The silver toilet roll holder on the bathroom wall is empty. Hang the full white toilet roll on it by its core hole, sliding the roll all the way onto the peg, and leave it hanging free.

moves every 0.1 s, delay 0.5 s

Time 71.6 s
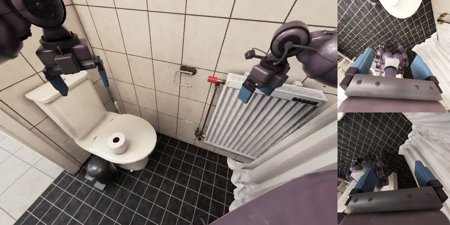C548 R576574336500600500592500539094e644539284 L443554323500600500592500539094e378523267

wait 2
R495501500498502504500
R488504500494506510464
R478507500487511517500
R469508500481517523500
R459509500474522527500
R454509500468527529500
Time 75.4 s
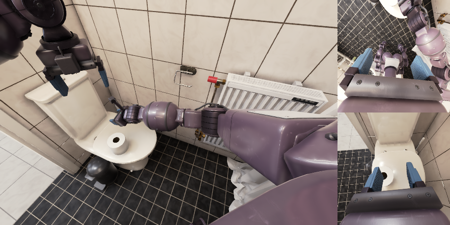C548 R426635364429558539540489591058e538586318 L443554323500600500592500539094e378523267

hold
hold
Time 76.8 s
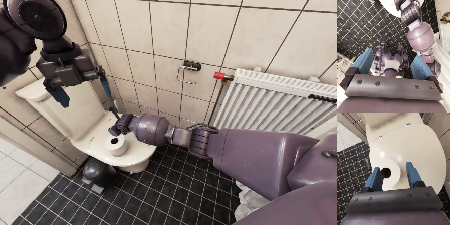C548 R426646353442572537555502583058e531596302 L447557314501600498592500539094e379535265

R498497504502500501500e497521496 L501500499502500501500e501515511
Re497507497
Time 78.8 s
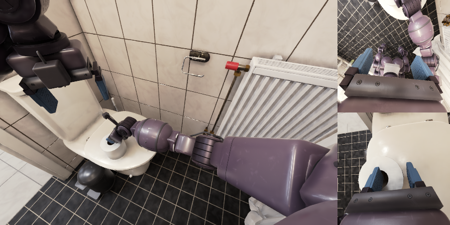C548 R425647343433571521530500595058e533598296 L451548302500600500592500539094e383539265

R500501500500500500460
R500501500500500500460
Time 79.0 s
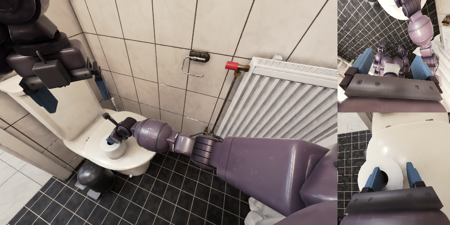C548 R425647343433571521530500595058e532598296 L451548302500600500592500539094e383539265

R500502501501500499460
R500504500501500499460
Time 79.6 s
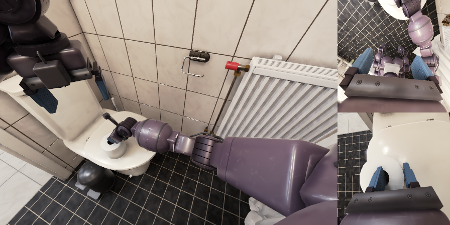C548 R425647343432570521530501595042e533598296 L451548302500600500592500539094e383539265

hold
hold
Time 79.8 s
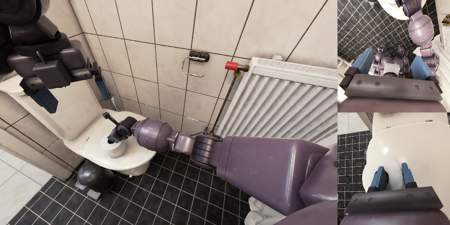C548 R424647343432571521530501595038e532598296 L451548302500600500592500539094e382539265

L500499500
hold
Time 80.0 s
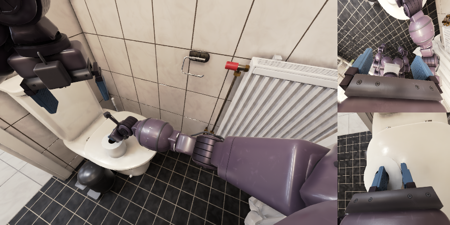C548 R425646343432570521530501595033e533598296 L451548302500600500592500539094e382539265

hold
R500497500502499500500
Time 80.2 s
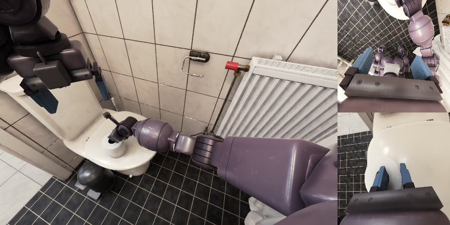C548 R425647343432570520530502595032e533598296 L451548302500600500592500539094e383539265

R502492500504497499500
R505487499507494498500
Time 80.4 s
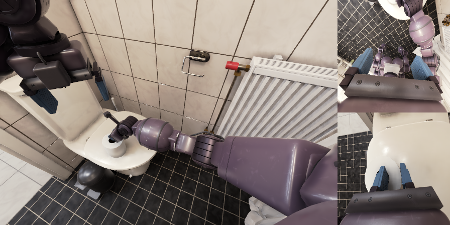C548 R425646343432570520530502595032e533598296 L451548302500600500592500539094e383539265

R509483499510491497500
R517478498514486497500
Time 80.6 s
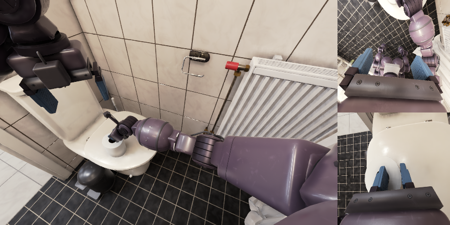C548 R425646343432570520530502595031e533598296 L451548302500600500592500539094e383539265

R525473498516481497500
R534472496511477497500
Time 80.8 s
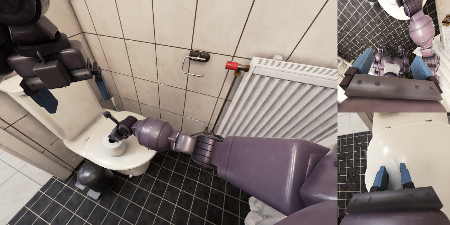C548 R425646343432570521530501595031e533598296 L451548302500600500592500539094e383539265

R539472494503474498500
R542475494493476499500
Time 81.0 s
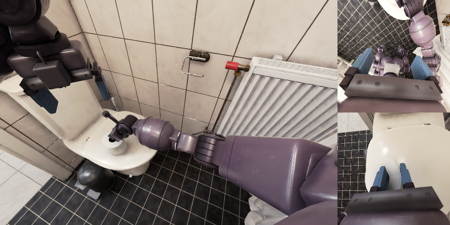C548 R426643343432570521526496596031e535598297 L451548302500600500592500539094e383539265

R541477493484480499500
R538480492478484498500
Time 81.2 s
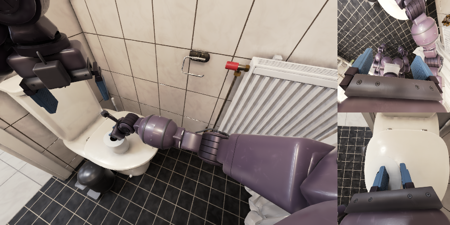C548 R429639343432570522517485597031e541597300 L451548302500600500592500539094e383539265

R536481493474487497500
R535482494471492496500
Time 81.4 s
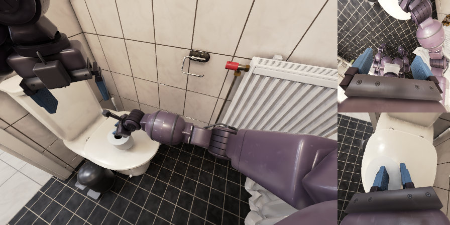C548 R436633342430569518501476597031e550595304 L451548302500600500592500539094e383539265

R534482495470496495500
R532484496469500495500
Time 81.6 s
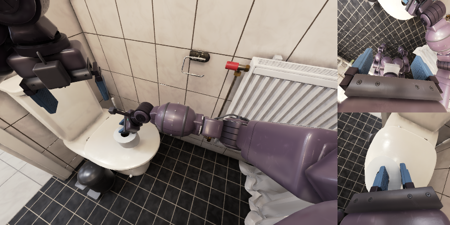C548 R445628341429571504484479596031e559590310 L451548302500600500592500539094e382539264

R531484497470503496500
R530486497470507496500e519499496
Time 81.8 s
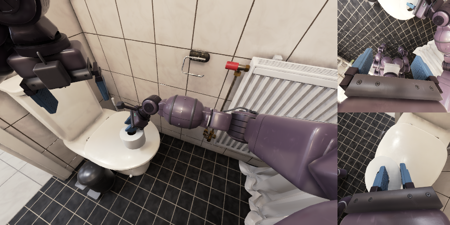C548 R453624339431571485472493596031e565586314 L451548302500600500592500539094e383539265

R530486498471510496500
R528486499473513497500
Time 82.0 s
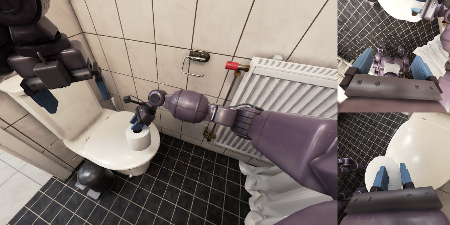C548 R460620338435568466466513593031e568584315 L451548302500600500592500539094e383539265

R527488500475516498500
R525488501476518499500
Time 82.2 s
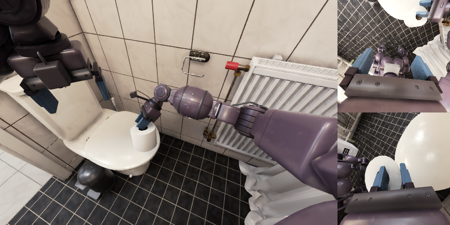C548 R467617337438562452466534588031e571583315 L451548302500600500592500539094e383539265

R525488502478520500500
R524489503480522501500
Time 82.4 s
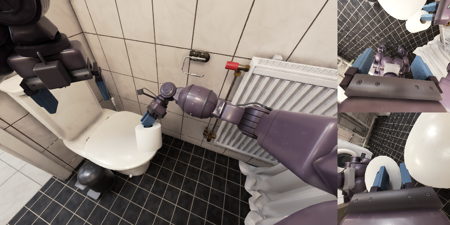C548 R474614336437553443471553580031e575583314 L451548302500600500592500539094e383539264

R524490504482524502500
R523491504484525503500e538503471
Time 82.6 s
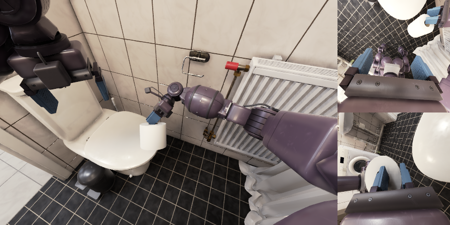C548 R480611336433543439480568570031e580584313 L451548302500600500592500539094e383539265

R523492505486526503500
R523493506488527503500
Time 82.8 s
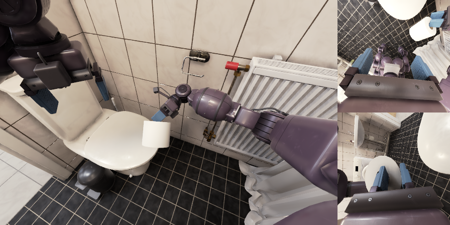C548 R485609336426533442489580559031e587585309 L451548302500600500592500539094e383539264

R523493506490527503500
R523493506492528504500
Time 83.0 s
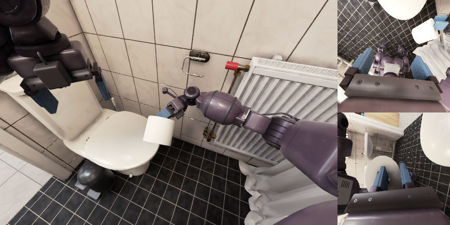C548 R490606337417525450497588548031e594587304 L451548302500600500592500539094e383539264

R523494507493528504500
R523495507493529504500e524496471
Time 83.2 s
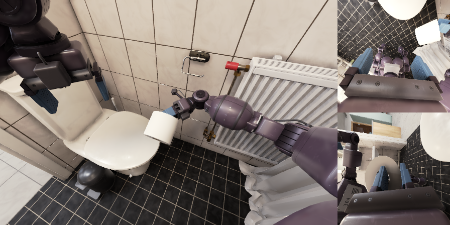C548 R495604338409518463504593537031e602587298 L451548302500600500592500539094e383539264

R523495508494529503500
R524495508496529502500
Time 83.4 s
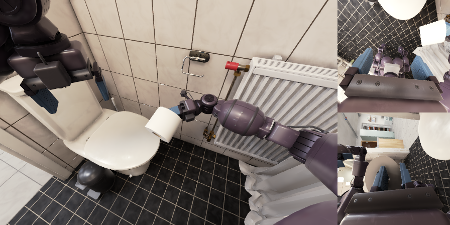C548 R500603339403514481508596527031e610588291 L451548302500600500592500539094e383539264

R524495508497530502500
R525495508497530502500
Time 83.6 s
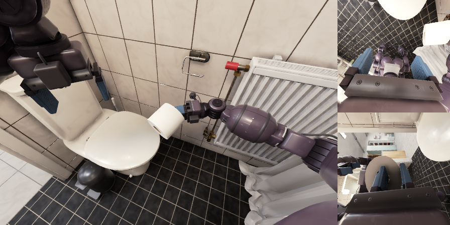C548 R505601340401511500511598519031e616588284 L451548302500600500592500539094e383539264

R526495508497530502500e514482501
R527496508498530502500e507493497
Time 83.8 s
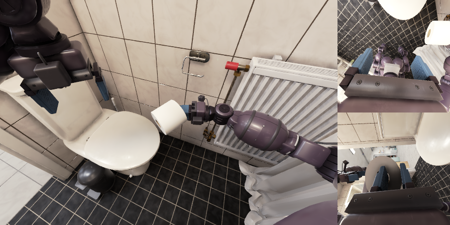C548 R510600342402509520511599512031e621587277 L451548302500600500592500539094e383539264

R527497508498530501500e501504493
R528496508499530501500
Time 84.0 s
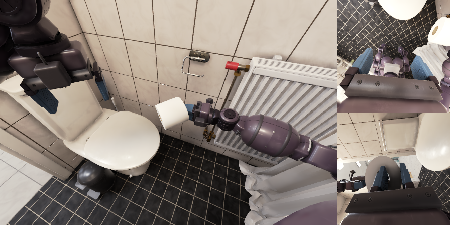C548 R515599344409508540512599506031e626584274 L451548302500600500592500539094e383539265

R529496508499530501500
R531496509499530501500
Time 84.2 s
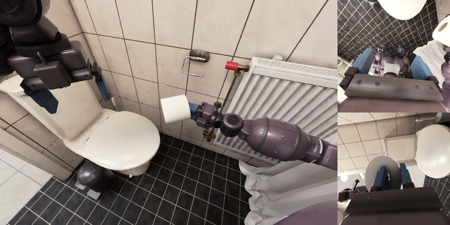C548 R520598345419508558511599501031e630579274 L451548302500600500592500539094e383539265

R532496509500530501500
R535497510501531501500
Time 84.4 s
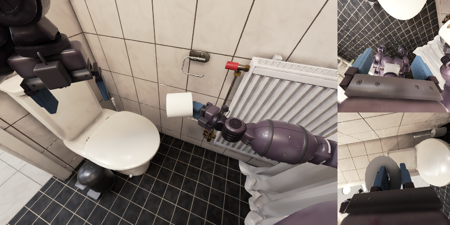C548 R526597347434509574509600496031e632577274 L451548302500600500592500539094e383539265

R537497512503530501500
R536498514505527501500
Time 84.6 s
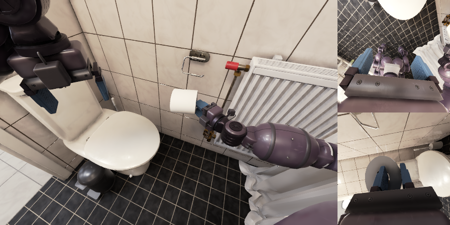C548 R531596348451510587508599493031e632578272 L451548302500600500592500539094e383539264

R533498515507523501500e482517496
R526499514507518501500e485512500
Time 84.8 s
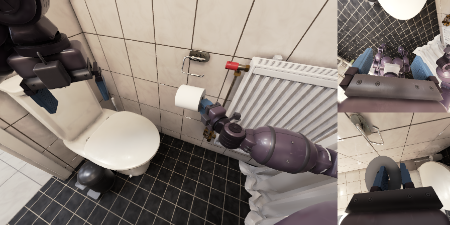C548 R538595350470511595505599491031e630582269 L451548302500600500592500539094e383539265

R519501512507513500500
R511501508505507500500
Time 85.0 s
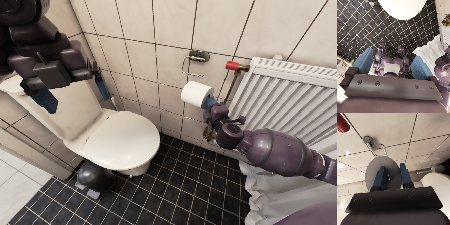C548 R545595352492510599502599490031e626588266 L451548302500600500592500539094e383539265

hold
hold
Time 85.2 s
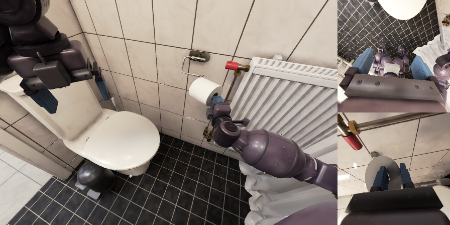C548 R553594354511508599500600492031e622592264 L451548302500600500592500539094e383539265

hold
R499500511499496499500
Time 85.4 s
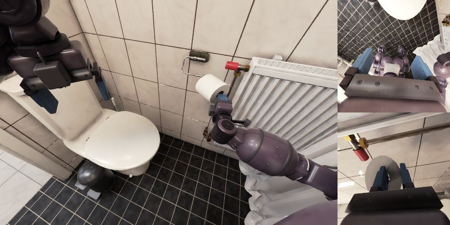C548 R559594357525503597499600497031e619595264 L451548302500600500592500539094e383539264

R498500522498492499500
R498499528499491499500
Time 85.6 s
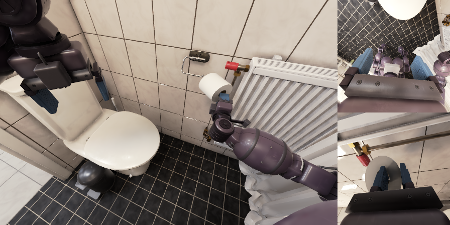C548 R561595359531499595499600501031e617596264 L451548302500600500592500539094e383539264

R497499527500490500500
R495499526500487500500
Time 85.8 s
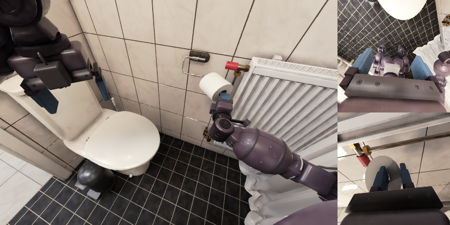C548 R562595359531499595499600502031e617597264 L451548302500600500592500539094e383539265

R493500525500484500500
R491500525500482500500
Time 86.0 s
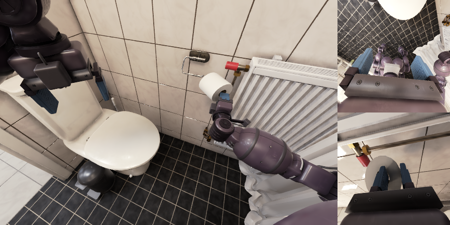C548 R561595361529499596499600501031e618596265 L451548302500600500592500539094e383539265

R488499525500481500500e511479518
R486499523500481501500
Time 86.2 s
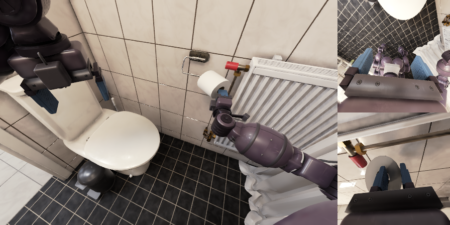C548 R561595367523500597500600500031e619593269 L451548302500600500592500539094e382539264

R484500522499482501500
R483501520499483500500
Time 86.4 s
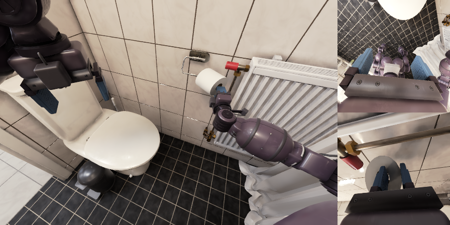C548 R560595372514500599500600500031e621591272 L451548302500600500592500539094e383539264

R483500519500485500500
R485502515500488500500
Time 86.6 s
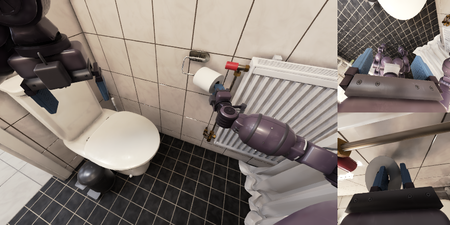C548 R558595378501500600500600500031e623587275 L451548302500600500592500539094e383539265

R487502512500491500500
R489503509500493500500
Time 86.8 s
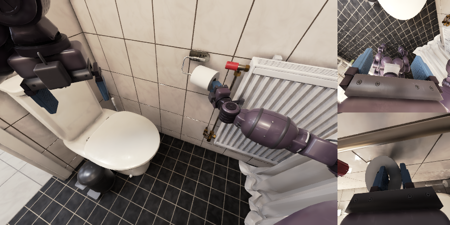C548 R555594383487500599500600500031e624583279 L451548302500600500592500539094e383539264

R490504507500495500500
R492505506
